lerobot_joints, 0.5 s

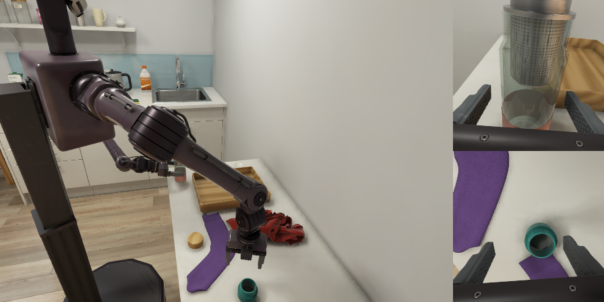R joints 44 95 -88 82 -44 13 -140, 277 -613 117, 5 6 -100, 66 -75 -1, 89. L joints 24 30 -98 79 52 -9 -132, 469 22 77, 86 -45 -24, -46 -89 0, 96. Torso joints 885. Base. Camera -145 -933 794, 62 63 -47, 73 -69 5
{"right_j1.pos": 44.5, "right_j2.pos": 95.0, "right_j3.pos": -88.4, "right_j4.pos": 81.7, "right_j5.pos": -44.5, "right_j6.pos": 12.9, "right_j7.pos": -140.4, "right_grip.pos": 81, "left_j1.pos": 24.4, "left_j2.pos": 29.8, "left_j3.pos": -98.3, "left_j4.pos": 78.6, "left_j5.pos": 51.9, "left_j6.pos": -9.2, "left_j7.pos": -131.6, "left_grip.pos": 87, "t1.pos": 884.9, "forward.pos": 0.0, "left.pos": 0.0, "turn_left.pos": 0.0}

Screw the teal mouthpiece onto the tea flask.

{"right_j1.pos": 41.6, "right_j2.pos": 88.0, "right_j3.pos": -89.8, "right_j4.pos": 70.8, "right_j5.pos": -42.6, "right_j6.pos": 12.6, "right_j7.pos": -146.7, "right_grip.pos": 81, "left_j1.pos": 24.3, "left_j2.pos": 29.8, "left_j3.pos": -98.3, "left_j4.pos": 78.6, "left_j5.pos": 52.0, "left_j6.pos": -9.1, "left_j7.pos": -131.6, "left_grip.pos": 87, "t1.pos": 884.9, "forward.pos": 0.0, "left.pos": 0.0, "turn_left.pos": 0.0}
